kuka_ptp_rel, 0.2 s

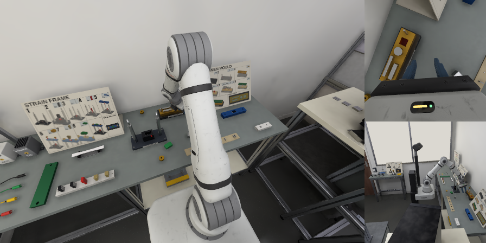R joints 2 34 108 -43 32 -84, 615 -95 108, 20 -36 -91, -88 -48 0, 46. Torso joints 554. Base. Camera -2 124 734, 63 -22 -75, -33 -94 0

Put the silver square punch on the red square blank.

PTP_REL {A1 1.97, A2 -6.46, A3 13.14, A4 -15.62, A5 -10.85, A6 1.93}
